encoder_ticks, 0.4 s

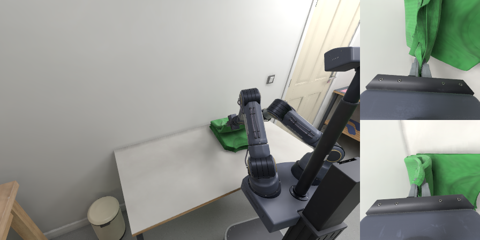R joints -56 74 -70 103 120 28 7, 621 -114 191, 72 2 -69, -69 -2 -72, 8. L joints -26 48 -10 101 -111 25 29, 614 73 191, 72 2 -69, -69 -2 -72, 7. Torso joints 590. Base. Camera -439 741 1016, 81 -22 -55, -26 -96 -1
1409,2885,1249,3220,3413,2367,2128,8,1754,2598,1931,3198,783,2329,2384,7,590,0,0,2048

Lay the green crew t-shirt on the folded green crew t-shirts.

1390,2951,1245,3280,3519,2424,2066,5,1788,2624,1974,3259,657,2386,2515,5,591,0,0,2048
